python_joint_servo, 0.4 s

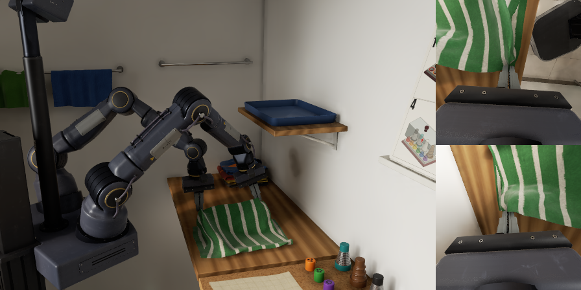R joints 9 43 2 82 -45 42 143, 606 -327 124, 27 -18 -95, -79 52 -33, 2. L joints -43 68 5 70 -23 57 -63, 431 -193 102, 3 -2 -100, -84 55 -3, 2. Torso joints 586. Base. Camera -507 -1202 729, 69 67 -27, 69 -72 -1
right.servo_j([0.155, 0.754, 0.031, 1.432, -0.781, 0.725, 2.500])
right.gripper.move(0.002)
left.servo_j([-0.753, 1.189, 0.088, 1.225, -0.399, 0.988, -1.093])
left.gripper.move(0.002)
torso.move(0.586)
base.move(0.000, 0.000, 0.000)

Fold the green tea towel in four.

right.servo_j([0.153, 0.760, 0.034, 1.423, -0.775, 0.733, 2.498])
right.gripper.move(0.000)
left.servo_j([-0.748, 1.192, 0.085, 1.229, -0.402, 0.979, -1.097])
left.gripper.move(0.001)
